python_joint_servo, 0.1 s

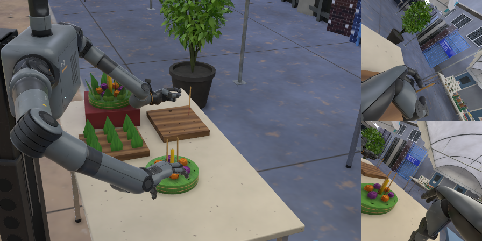R joints 50 85 -89 109 -125 -18 -156, 470 -165 173, 29 41 -87, 66 57 49, 96, tips 17 -13 122, 29 106 123, 6 107 125, -18 107 121. L joints -17 68 -20 97 132 48 46, 484 581 157, 100 -3 -1, -2 -97 24, 9, tips 17 -28 108, 26 -64 109, 6 -44 75, -13 -40 67. Torso joints 768. Base. Camera 547 -1357 1038, -3 88 -47, 100 5 3
right.servo_j([0.870, 1.487, -1.551, 1.906, -2.180, -0.309, -2.721])
right.gripper.move(0.096)
right.move_thumb(0.017, -0.013, 0.122)
right.move_index(0.029, 0.106, 0.123)
right.move_middle(0.006, 0.107, 0.125)
right.move_ring(-0.018, 0.107, 0.121)
left.servo_j([-0.300, 1.179, -0.356, 1.693, 2.310, 0.843, 0.800])
left.gripper.move(0.009)
left.move_thumb(0.017, -0.028, 0.108)
left.move_index(0.026, -0.064, 0.109)
left.move_middle(0.006, -0.044, 0.075)
left.move_ring(-0.013, -0.040, 0.067)
torso.move(0.768)
base.move(0.000, 0.000, 0.000)

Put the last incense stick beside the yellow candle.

right.servo_j([0.869, 1.487, -1.552, 1.906, -2.181, -0.311, -2.720])
right.move_index(0.029, 0.106, 0.124)
left.servo_j([-0.258, 1.150, -0.363, 1.570, 2.255, 0.768, 0.859])
left.move_thumb(0.018, -0.029, 0.108)
left.move_index(0.025, -0.064, 0.109)
left.move_middle(0.006, -0.044, 0.074)
